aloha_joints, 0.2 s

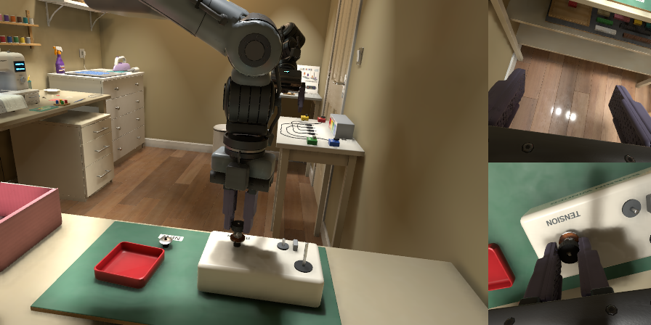R joints 44 71 -69 83 -65 -11 -165, 395 -519 911, -1 0 -100, 99 -13 -1, 22. L joints 42 32 -53 98 -67 -9 -135, 455 4 1034, 1 -69 -72, -100 -5 3, 94. Torso joints 651. Base. Camera 441 -1013 1190, -9 94 -33, 99 12 7
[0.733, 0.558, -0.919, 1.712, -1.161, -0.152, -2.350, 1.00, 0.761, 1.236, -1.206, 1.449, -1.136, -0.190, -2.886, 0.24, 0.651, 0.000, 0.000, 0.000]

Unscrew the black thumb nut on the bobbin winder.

[0.733, 0.558, -0.919, 1.711, -1.161, -0.152, -2.351, 1.00, 0.756, 1.242, -1.205, 1.454, -1.126, -0.185, -2.888, 0.40, 0.651, 0.000, 0.000, 0.000]
